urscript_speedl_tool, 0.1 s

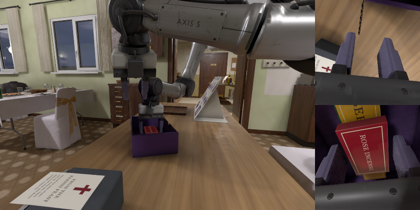R -28 210 585, -1 100 0, -98 -1 -19, 69. L -58 39 384, -6 94 34, 98 -1 19, 35. Base. Camera 262, 0 18 98, 100 0 0

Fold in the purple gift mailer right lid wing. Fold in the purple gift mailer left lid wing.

speedl(in_tool([-0.012, -0.016, -0.161, 0.08, 0.01, 0.00]), a=5) # right
rq_move(161) # right
speedl(in_tool([0.060, -0.035, 0.034, 0.00, 0.00, 0.00]), a=5) # left
rq_move(159) # left
set_base([0.000, 0.000, 0.00])
